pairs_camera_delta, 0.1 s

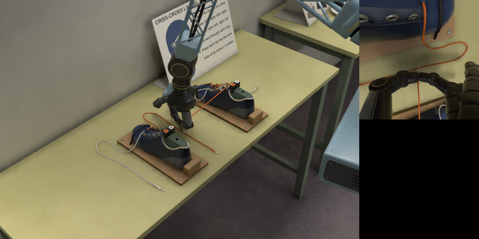R -4 11 1650, -5 68 73, -49 -65 58, 0, tips 0 -11 157, 30 113 166, 0 7 160, -30 112 167. Base. Camera 1087, -2 -77 -63

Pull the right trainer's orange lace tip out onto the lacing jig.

position x=+22 y=-1 z=+15 rotation rx=+0.1 ry=+0.0 rz=+0.3 grip=+1 thumb thumb_x=+0 thumb_y=+7 thumb_z=-4 index index_x=+0 index_y=+0 index_z=+0 middle middle_x=+0 middle_y=-11 middle_z=-7 ring ring_x=+0 ring_y=-2 ring_z=+1 | base forward=+0 left=+0 turn_left=+0.0
